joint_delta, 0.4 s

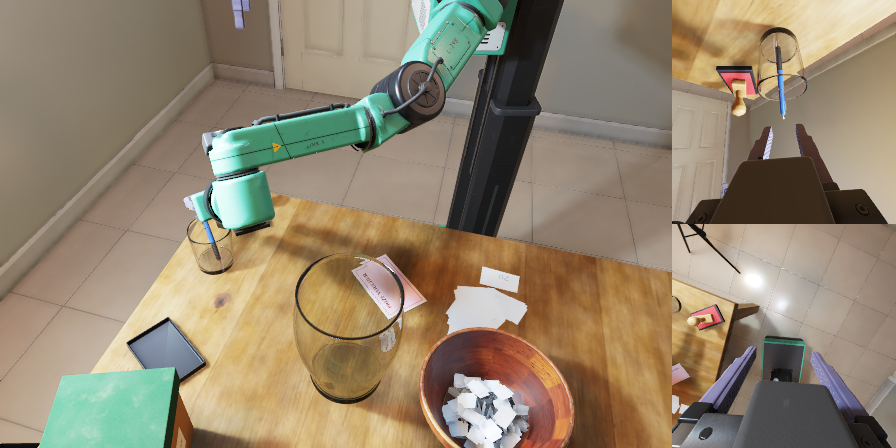R joints 109 7 -90 73 108 -98 68, 495 31 1056, 0 0 -100, 0 -100 0, 80. L joints 47 55 -12 43 100 -92 96, 525 441 910, 46 -69 -57, 84 55 1, 34. Torso joints 735. Camera 314 1074 1455, -1 -72 -69, -100 1 1

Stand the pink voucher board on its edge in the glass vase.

R500501500500500500499500 L432622533723517498663500
